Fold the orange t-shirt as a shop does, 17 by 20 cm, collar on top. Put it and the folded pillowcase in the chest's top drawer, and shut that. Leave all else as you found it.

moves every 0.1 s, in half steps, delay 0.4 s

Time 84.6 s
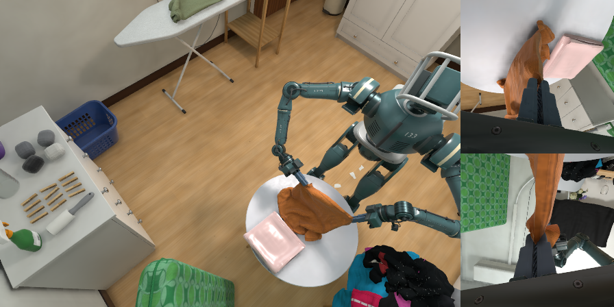C562 R603808368558515420571538559002e583756471 L648801324443582504440461430003e751764303

R521532531496492515500 L524534535491500510500
R523536527496494515500 L525538528489500510500
R524536522498494514500 L526540524489502510500
R524536522498494514500 L526540524491502510500
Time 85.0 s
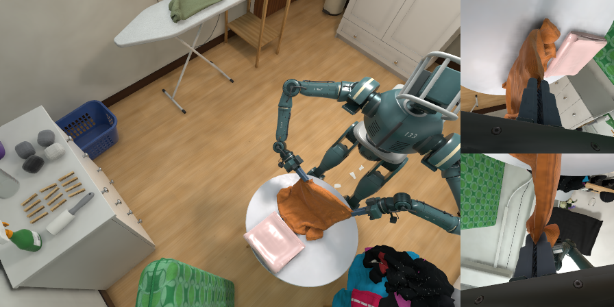C562 R606814376561520423563547562002e584757477 L652808333437578498443452433003e755767305

R524538522496494515500 L528540524491500510500
R524538522496494515500 L527540526491500510500
R524538522498494514500 L526540524491500510500
R524538522498492514500e503508504 L526538524491500510500
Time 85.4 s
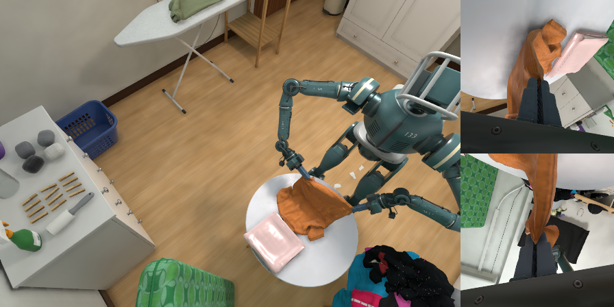C562 R611821382562525425555554564002e585758480 L657816339432573493446444437003e761772308

R522538523498494514500e502508502 L528538524489500510500
R524536522496494515500e502508502 L529540526489500510500
R524536522496494515500 L526542524493500507500
R524534522498492512500 L526542524495500505500e515516518
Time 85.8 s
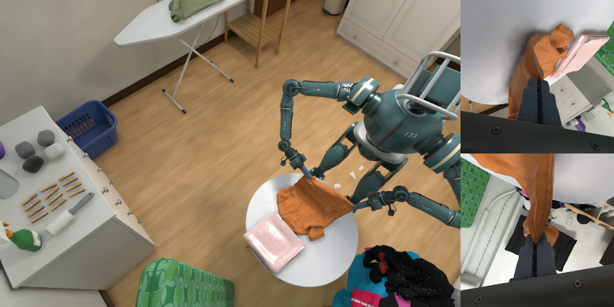C562 R616829386562529427547560564002e585761481 L662823343428568489450438440003e767777312

R522534523498492512500 L526542524
R522532523498494512500 L527542526
R524532522498494512500 L526544524
R524532520498494512500 L528544524
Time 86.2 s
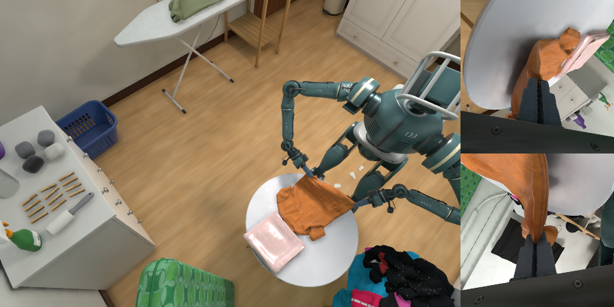C562 R621836390562534429537566565002e586763482 L668832349424563485454431444003e772781317

R524532520496492511500 L528544524
R524532520496492511500 L526542524
R517526517498494511500 L522536521
R512518512499496508500 L516526514
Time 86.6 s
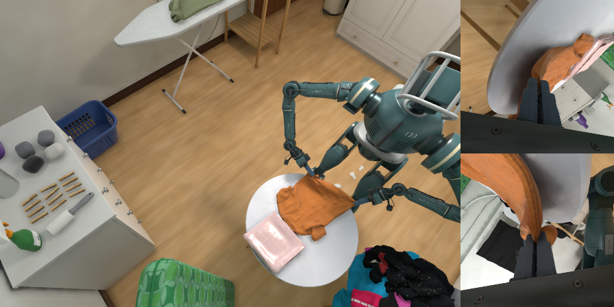C562 R627844396562539432527571565002e587766483 L675842354423562484455429445003e774785321

R507510507 L509514507
hold
hold
hold
